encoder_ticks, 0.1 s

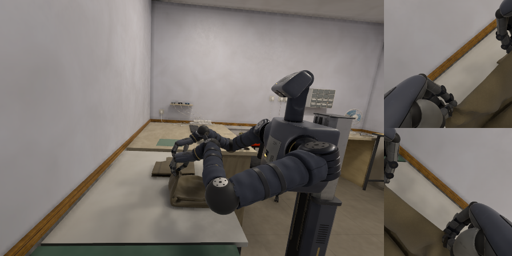R joints 33 49 -26 120 45 -67 26, 559 -210 150, 27 14 -95, 90 31 30, 0, tips 16 49 120, 17 62 126, 4 57 125, -13 53 122, -27 54 109. L joints 74 21 -81 115 24 -87 82, 539 -29 150, 29 -11 -95, -95 12 -30, 0, tips 16 -53 119, 25 -60 127, 3 -53 125, -13 -49 121, -27 -50 109. Torso joints 644. Base. Camera 452 770 532, 3 -98 -20, -100 -5 6
2426,2607,1752,3414,2560,1290,2340,0,16,49,120,17,62,126,4,57,125,-13,53,122,-27,54,109,2889,2290,1125,3354,2320,1055,2982,0,16,-53,119,25,-60,127,3,-53,125,-13,-49,121,-27,-50,109,644,0,0,2048

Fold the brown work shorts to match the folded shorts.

2334,2648,1789,3477,2530,1347,2369,0,19,69,108,19,39,117,5,48,120,-13,53,122,-27,54,109,2867,2287,1095,3406,2259,1018,3021,0,20,-72,108,19,-34,116,4,-45,120,-13,-49,121,-27,-50,109,645,0,0,2048
